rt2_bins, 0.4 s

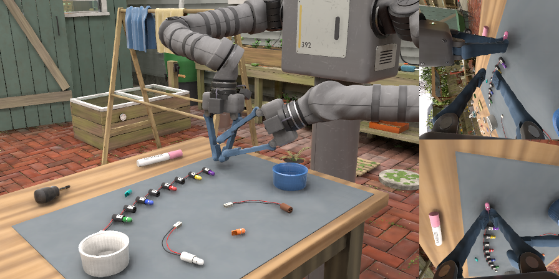R 498 8 28, 12 5 -99, -34 94 1, 1. L 535 71 82, 52 -72 -45, -10 48 -87, 18. Camera 1171 809 413, -59 -74 -31, -78 63 -2

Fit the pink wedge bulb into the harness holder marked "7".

0 146 127 145 140 153 61 255 128 128 128 128 128 128 219
